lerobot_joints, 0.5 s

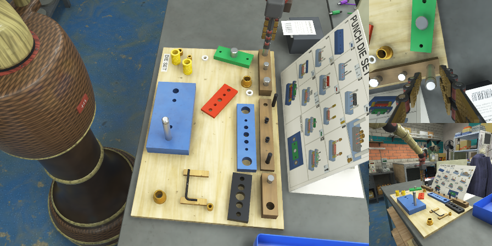R joints -31 63 13 50 0 54 30, 711 409 979, 0 0 -100, -1 100 0, 36. Torso joints 425. Base. Camera 713 -472 1774, -19 51 -84, 96 28 -5
{"j1.pos": -31.0, "j2.pos": 62.8, "j3.pos": 13.0, "j4.pos": 50.2, "j5.pos": 0.1, "j6.pos": 53.6, "j7.pos": 30.3, "grip.pos": 28, "t1.pos": 425.1, "forward.pos": 0.0, "left.pos": 0.0, "turn_left.pos": 0.0}

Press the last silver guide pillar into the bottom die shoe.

{"j1.pos": -30.9, "j2.pos": 63.2, "j3.pos": 13.2, "j4.pos": 50.0, "j5.pos": 0.1, "j6.pos": 53.1, "j7.pos": 30.2, "grip.pos": 7, "t1.pos": 425.1, "forward.pos": 0.2, "left.pos": -0.1, "turn_left.pos": 0.0}
